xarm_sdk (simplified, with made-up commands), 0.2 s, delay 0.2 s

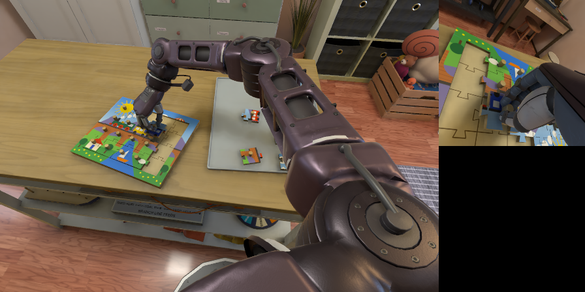R 550 -118 53, -2 2 -100, -17 99 2, 5, tips 12 29 104, 20 46 105, 5 48 105, -9 35 50, -18 34 46. Base. Head -34 55. Camera 111 -43 527, 47 -32 -82, -57 -82 0
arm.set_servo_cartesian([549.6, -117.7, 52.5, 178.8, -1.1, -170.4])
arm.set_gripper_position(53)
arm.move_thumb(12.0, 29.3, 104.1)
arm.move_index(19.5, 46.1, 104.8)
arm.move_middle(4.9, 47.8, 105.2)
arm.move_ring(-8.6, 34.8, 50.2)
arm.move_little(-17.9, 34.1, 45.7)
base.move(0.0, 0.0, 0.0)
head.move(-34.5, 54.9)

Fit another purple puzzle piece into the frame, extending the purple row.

arm.set_servo_cartesian([549.6, -117.4, 37.5, 179.0, -0.7, -170.6])
arm.set_gripper_position(0)
arm.move_thumb(12.5, 33.8, 103.1)
arm.move_index(19.5, 44.3, 104.1)
arm.move_middle(4.9, 45.5, 104.1)
arm.move_ring(-8.7, 34.8, 50.2)
arm.move_little(-17.4, 34.1, 45.8)
